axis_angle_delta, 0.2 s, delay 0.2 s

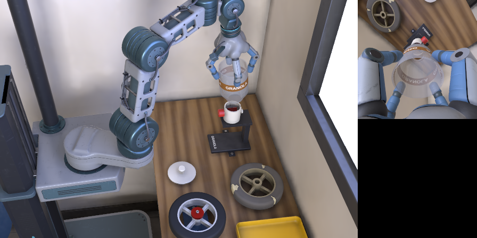R 556 100 1143, 14 3 -99, 2 100 3, 88, tips 0 -53 156, 54 0 157, 0 54 157, -53 0 157. Base. Camera 190 -999 2074, 12 70 -71, 99 -17 0

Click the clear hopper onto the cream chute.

position: -0.3 -1.0 -1.1; rotation: 0.01 0.14 -0.99 1.0; gripper: 7.3; thumb: 0.0 3.6 -1.2; index: -5.2 0.0 -2.3; middle: 0.0 -5.4 -2.2; ring: 5.3 0.0 -2.3
base: 0.0 0.0 0.0
